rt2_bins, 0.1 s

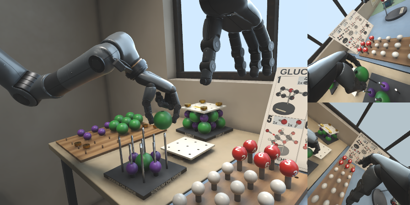R 502 -341 292, 0 0 -100, 100 0 0, 96, tips 17 -13 122, 29 106 123, 6 107 125, -18 107 121. L 531 -111 164, 0 0 -100, -86 52 0, 28, tips 17 -15 123, 26 -75 125, 6 -45 63, -14 -43 56. Base. Camera 174 -570 329, 57 80 -20, 80 -59 -8

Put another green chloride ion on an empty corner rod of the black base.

0 128 128 128 128 128 128 0 128 128 128 128 128 128 128 128 128 128 128 128 128 127 127 128 127 128 221 128 128 128 128 128 128 128 128 128 128 128 128 128 128 128
